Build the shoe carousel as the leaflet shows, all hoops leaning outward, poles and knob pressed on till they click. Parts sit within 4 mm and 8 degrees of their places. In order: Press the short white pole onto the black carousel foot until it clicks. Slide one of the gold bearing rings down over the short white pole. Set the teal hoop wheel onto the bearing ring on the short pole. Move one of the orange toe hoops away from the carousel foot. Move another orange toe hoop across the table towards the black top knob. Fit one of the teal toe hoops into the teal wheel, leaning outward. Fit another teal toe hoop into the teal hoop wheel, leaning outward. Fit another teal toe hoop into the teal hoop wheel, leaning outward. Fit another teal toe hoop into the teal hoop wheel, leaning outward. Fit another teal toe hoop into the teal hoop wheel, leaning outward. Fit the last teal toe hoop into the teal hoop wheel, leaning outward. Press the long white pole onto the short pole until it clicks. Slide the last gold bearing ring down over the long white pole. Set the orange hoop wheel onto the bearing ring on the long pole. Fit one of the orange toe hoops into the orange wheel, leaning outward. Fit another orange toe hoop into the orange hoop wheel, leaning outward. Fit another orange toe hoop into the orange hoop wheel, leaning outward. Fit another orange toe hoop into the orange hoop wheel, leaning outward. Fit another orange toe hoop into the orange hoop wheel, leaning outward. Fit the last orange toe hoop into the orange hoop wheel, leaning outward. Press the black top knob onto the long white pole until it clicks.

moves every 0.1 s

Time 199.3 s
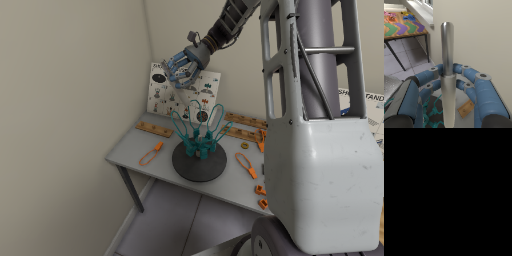C544 R479578388426551456441482579010t518488645i518514645m482521645r482480645e531499334 E481544

R536516486487510511500
R534521490487511511500
R532525493487511511500
R531530498487511511500
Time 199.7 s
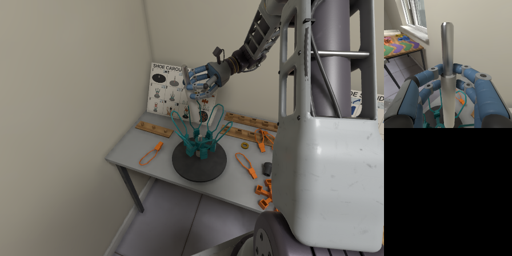C544 R495585383412527462458490590010t518488645i518514645m482521645r482480645e542503338 E481544

R529534502489511511500
R524532504491509510500
R517526505494507507500
R508515504497504504500
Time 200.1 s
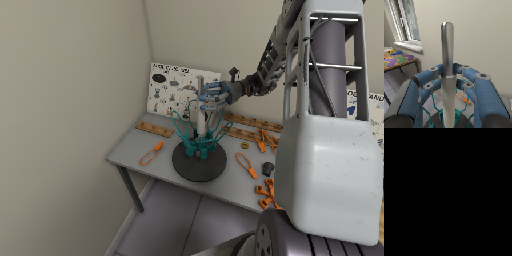C545 R505597384405510472471498596010t518488645i518514645m482521645r482480645e552516346 E481544

R503506501t500533479r500548466
hold
hold
hold
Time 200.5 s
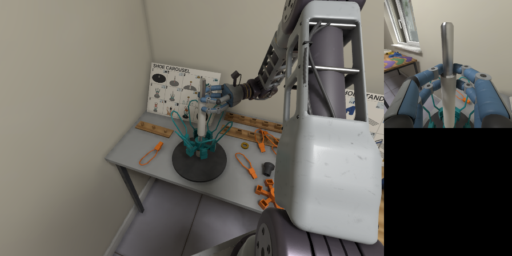C545 R505599385404508473473498596010t518488645i518514645m482521645r482480645e553517347 E481544

R499501502499500500500
R498503503498500500500
R498504502
hold
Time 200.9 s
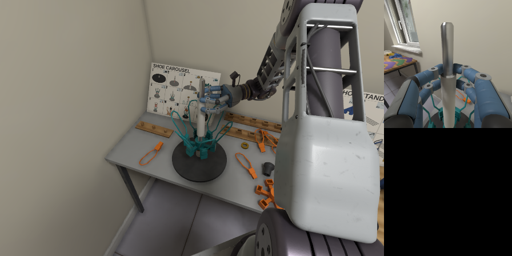C545 R505600385404508473473500596010t518488645i518514645m482521645r482480645e553518347 E481544

hold
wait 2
R500504500500500501500
R500510500
R500514501
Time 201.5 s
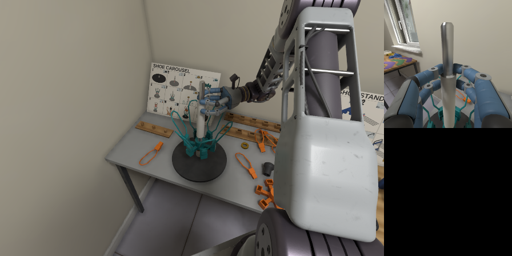C545 R505602385404507473473500596010t518488645i518514645m482521645r482480645e553520348 E481544

R500515500
R500516500
R500515500
R500509500
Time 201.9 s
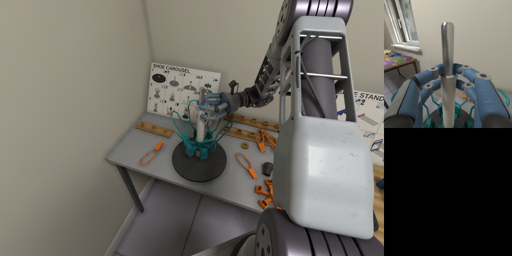C544 R505608385404507473473500596010t519488645i518514645m482520645r482480645e554525351 E481544

R500504500
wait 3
R500509500r500548465
R500514500
R500514500t500534477m500451467r500547468
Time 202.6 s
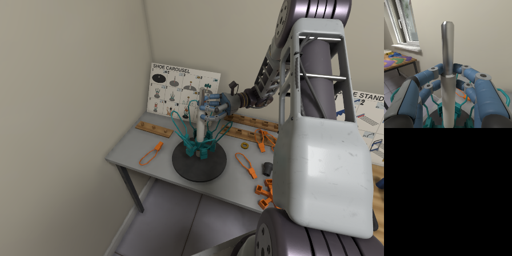C544 R505609386404506473473499596010t519488645i518514645m482520645r482480645e554526352 E481544

hold
hold
R499513500
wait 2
R499506500
R499500500
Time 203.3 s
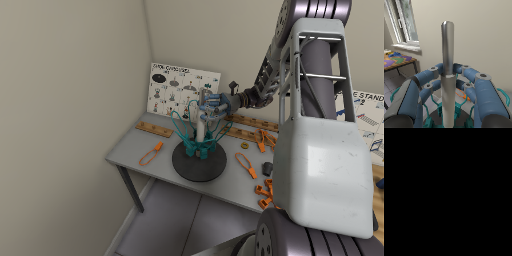C544 R505608385404507473473499596010t519488645i518514645m482520645r482480645e554526352 E481544

R500499500
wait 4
R499498501
R499496501
hold
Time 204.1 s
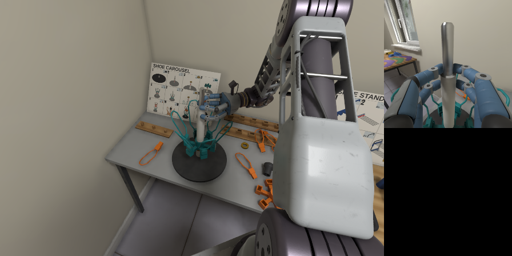C545 R505608385404507473473500596010t519488645i518514645m482520645r482480645e554525351 E481544

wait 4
R500497501t500540469i500447452m500445455r500554456
R500498501t500533477i500454465m500452468r500546469
Rt500512494i500481492m500481493r500519493
Rt500499500i500500501m500500501r500500501
hold
Rt500501500i500501500m500501500r500501500
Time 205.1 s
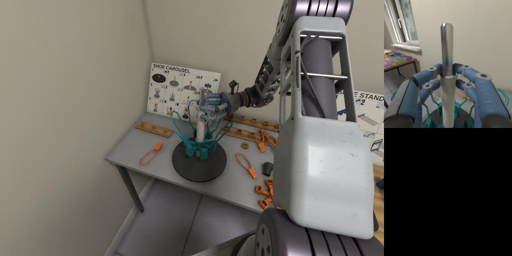C545 R505608386404507473473500596014t519485646i518515646m482522646r482477647e554525351 E481544

Rt500501499r500501499
Rt500499499i500502499m500502499r500499499
Rt500491500i500509500m500507500r500494500
Rt500485500i500513500m500511500r500489500
Rt500486501i500512501m500510501r500487500
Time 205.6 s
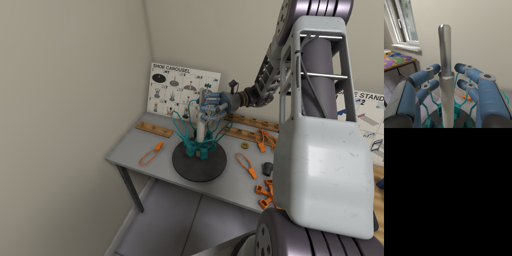C544 R505608386404507473473499596025t519479646i518521646m482526646r482473646e554525351 E481544

Rt500493500r500493500
R500501499m500502500r500499500
Ri500502500m500499500r500502500
Rt500500501m500498500r500503501
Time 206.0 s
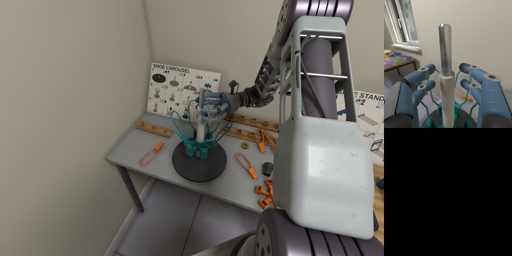C544 R505608385404507473473500596045t519469646i518531647m482533646r482466646e554525351 E481544

Rm500497500r500503500
Rm500498500r500503500
hold
R503500501
R515499505
R529497508500500498500t500503499i500498500m500499500r500501500
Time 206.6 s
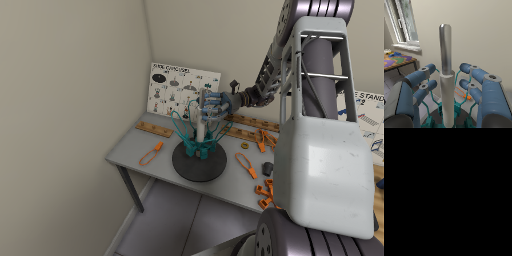C544 R507608386404507473473500596046t519469647i518531647m482531646r482469646e555525351 E481544

R536495509500501492500t500506499i500495500m500495500r500505500
R535492506499502486500
R531492504499503481500t500504500i500495500m500495500r500505500
R528493503499504480500t500504499i500492498m500493498r500507498
